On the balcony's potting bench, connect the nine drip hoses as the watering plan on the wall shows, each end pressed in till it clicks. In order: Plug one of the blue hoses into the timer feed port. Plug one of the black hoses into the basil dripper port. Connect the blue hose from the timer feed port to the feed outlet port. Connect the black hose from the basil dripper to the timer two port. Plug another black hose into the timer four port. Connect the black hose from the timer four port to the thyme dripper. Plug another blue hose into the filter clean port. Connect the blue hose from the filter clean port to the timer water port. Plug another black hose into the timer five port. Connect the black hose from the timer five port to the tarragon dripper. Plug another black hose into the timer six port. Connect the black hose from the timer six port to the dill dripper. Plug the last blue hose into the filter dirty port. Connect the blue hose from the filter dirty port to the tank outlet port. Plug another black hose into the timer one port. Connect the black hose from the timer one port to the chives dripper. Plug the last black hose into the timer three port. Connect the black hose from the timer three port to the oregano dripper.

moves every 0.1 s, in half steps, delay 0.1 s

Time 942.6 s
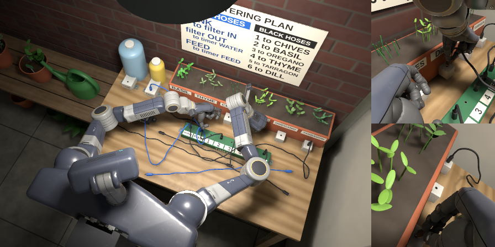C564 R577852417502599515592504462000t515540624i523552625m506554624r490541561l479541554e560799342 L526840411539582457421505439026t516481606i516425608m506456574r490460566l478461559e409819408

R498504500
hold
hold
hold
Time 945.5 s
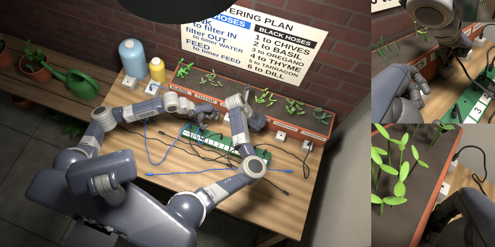C564 R577856419504599516593503462000t517541624i524551625m506546620r490542559l478541553e558801344 L526839411539582457421506439026t516481606i516425608m506456574r490460566l478461559e410819408

hold
hold
R500520498
R498508498t499505499
R498498498t499504499
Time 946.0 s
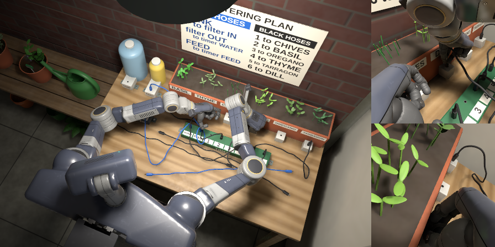C564 R577856419503599515593503462000t517541623i524550625m506546620r490542558l478541553e558801344 L526840411539582457421505439026t516481606i516425608m506456574r490460566l478461559e410819408

R498492498t499503499i499498499r500500501
R500490498l501500501
Rm500505503
Rr500499501
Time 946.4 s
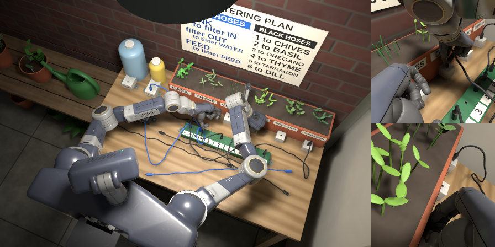C564 R577856419502599514593504462000t516542623i524551625m506548622r490542559l478541553e558800344 L527840411538582457421505439026t516481606i516425608m506456574r490460566l478461559e410819408

hold
Rt499502500i499498500
R498498498t499498500i500502500m501507502r500500502l500500502
Rt499490501i500509501m501513503l501499504
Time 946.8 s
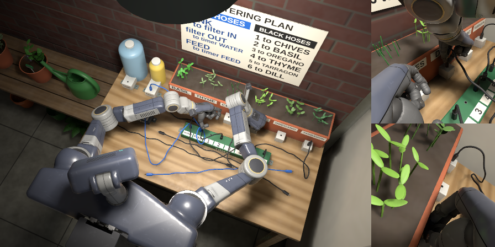C564 R577855419502599514592504462000t516542624i524552626m506550623r490541560l479541554e558800344 L526840411539582457421505439026t516481606i516425608m506456574r490460566l478461559e410819408

R496500499t499485501i502516501m501516503r500500502l500500503
Ri501514500m500516503r500500502l500500502
Ri499510499m500515503r500500502l500500502
R500500498i499502499m500512502r500500502
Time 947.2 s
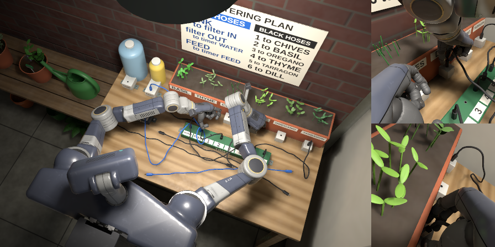C564 R577855420502599515592503462022t515528625i525566626m506564625r490541563l478540557e558800344 L526840411539582457421505439026t516481606i516425608m506456574r490460566l478461559e410819408

R498480498i499500500m500503500r500500502
R497456495m500498500l500499501
R493446491i500499500m500496500r500499501
R494450489m500497500r500499501e506472499
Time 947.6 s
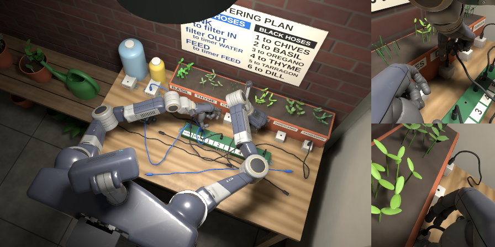C564 R577849419502599515592504462027t515527625i524567626m506569626r490541565l478539559e559798344 L527840411538582457421505439026t516481606i516425608m506456574r490460566l478461559e410819408

R495470493
hold
hold
hold
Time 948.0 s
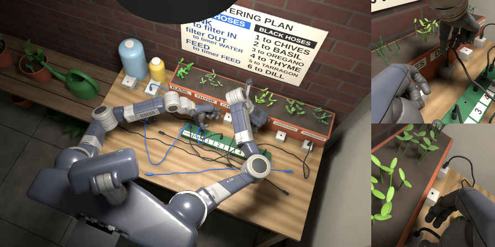C564 R576844418502599515592504462025t515527625i524567625m506567626r490540566l478539560e560794343 L526840411539582457421505439026t516481606i516425608m506456574r490460566l478461559e410819408

R498474498t500498500i500501500m500501500 L496492489502498502500t501496500i501504500e499486506
R498448498 L491484478505494507500t501491500i501508500
R497432493 L488480470507492509500t500498499i500502499m500500499r500500499
R494428485i500501500 L489480466506490511500t500501500i500502500m500501500r500500501
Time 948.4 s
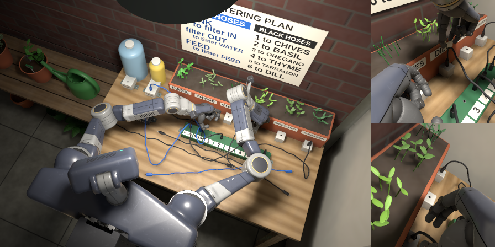C564 R576837418502599515592504462028t515525625i524568625m506568626r490540566l478539560e560792343 L525838409537584460423504437018t517476607i517430608m506456574r490460566l478461559e409816409

R491424468 L490480462508490511500t500495500i500504500r500500501
R487422453500496500500e519454467 L488484460510490512500t500501500i501504500m501500500r500500499e510488503
R487430439502486500500e529456442 L488486460510490514500t500499500i500502500r500500499e523472506
R488444431504478501500e532474426 L488488460508488513500t500497500i500502500e525466506
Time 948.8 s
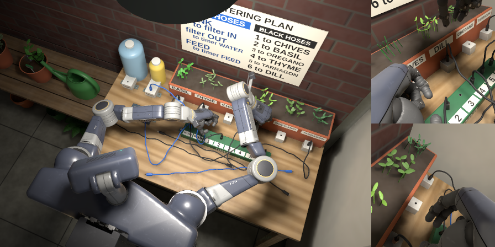C564 R575820410502599515594503465028t515525625i524568625m506568626r490540566l478539560e563783339 L523834401532589469428502431016t517475606i517433607m506457574r490460566l478461559e412812411

R491464440508470501500e530496420 L490492460508488513500t501496500m499500501r500500501
R491480450508466501500e524504425 L490494460508490513500t501496500m499500501
R493490454506466501500e520512422 L488496462510490512500t500499499i500502499m500500499r500500499
R493490454508466501500e514512423 L487496464510488512500t500499500i500501500m500499500r500499500
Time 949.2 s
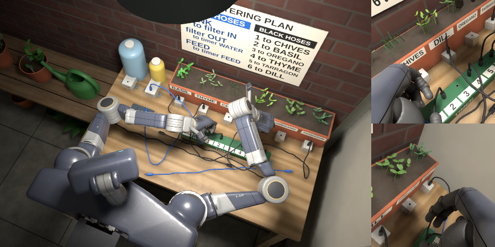C564 R573813398497598520599505488028t515525625i524568625m506568626r490540566l478539560e570781321 L521833393525594477434499425011t517472606i517435608m506457574r490460566l478461559e418806411

R491490454508466501500 L487498464508488513500i500502500m500500499r500500499
R493490454508466499500 L488498460508490513500i500500501m500500501r500500501
R493488454508466499500 L488502460510490512500
R493490452508466501500 L488504462510490512500i500499500
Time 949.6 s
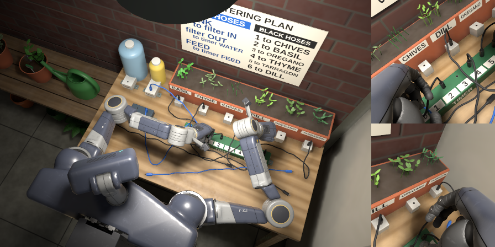C564 R572811387491596525598505518028t515525625i524568625m506568626r490540566l478539560e573786298 L518833384517598487442499418010t517471606i518436608m506457574r490460566l478461559e429801409

R493490454508464501500 L488508462508490513500
R493490454508464501500e483530425 L488514462508488513500e543482480
R493490454508466501500 L487520464508488513500e544488476
R493488454508466499500 L487526464508490513500
